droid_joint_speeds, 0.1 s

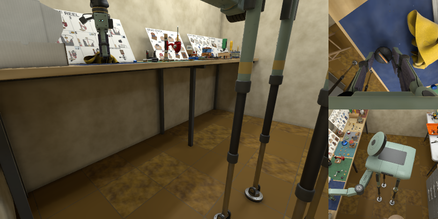R joints -94 97 88 77 84 93 -56, 568 497 831, 0 1 -100, 96 -29 0, 45. Torso joints 587. Base. Camera -223 732 802, 78 -55 -30, -58 -81 -2

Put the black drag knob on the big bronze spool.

[-0.48, 0.17, -0.22, 0.74, -0.21, 0.12, -0.25, 0.68, 0.000, 0.000, 0.000, 0.00]
